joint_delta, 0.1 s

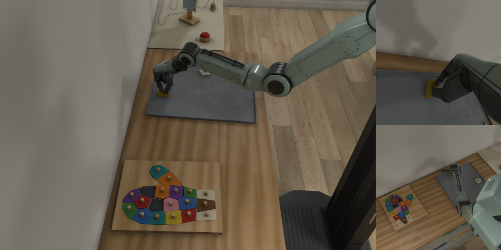R joints 21 32 66 -13 -62 20, 743 -282 32, 2 -2 -100, 78 -63 3, 0, tips 19 43 149, 21 70 150, 8 52 86, -13 49 76. Torso joints 706. Base. Camera 586 976 1046, 3 -72 -70, -100 -5 1

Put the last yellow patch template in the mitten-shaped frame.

R500500515502485496500t500502499i500498499m500500500r500500501 B500500500
